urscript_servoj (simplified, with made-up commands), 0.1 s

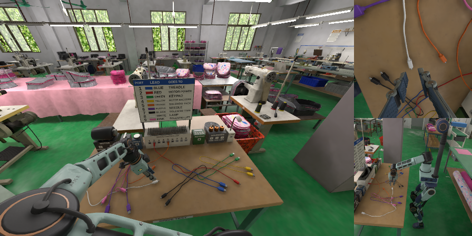R joints -87 61 -66 106 43 55 78, 422 228 83, 11 -32 -94, 95 31 1, 29. Torso joints 365. Base. Head -6 32. Camera 9 126 723, 84 -9 -53, -10 -99 0
servoj([-1.5248, 1.0619, -1.1446, 1.8531, 0.7505, 0.9534, 1.3645])
rq_move(201)
set_torso([0.365])
set_base([0.000, 0.000, 0.0000])
set_head([-0.1017, 0.5633])

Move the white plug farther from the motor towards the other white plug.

servoj([-1.4985, 1.1068, -1.0924, 1.8547, 0.7932, 0.9142, 1.3894])
set_base([0.000, 0.000, -0.0001])
set_head([-0.1010, 0.5614])
